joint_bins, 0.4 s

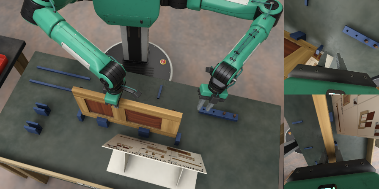R joints 121 5 -117 74 -54 78 -23, 635 29 253, 1 0 -100, 99 -17 1, 21. L joints 110 73 -110 109 96 -68 40, 576 393 157, 28 -20 -94, -7 97 -23, 31. Torso joints 505. Base. Camera 1112 185 1244, -47 -5 -88, -10 99 -1

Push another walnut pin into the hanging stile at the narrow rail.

128 128 128 128 128 128 128 1 119 120 124 93 157 89 115 72 128 128 128 128
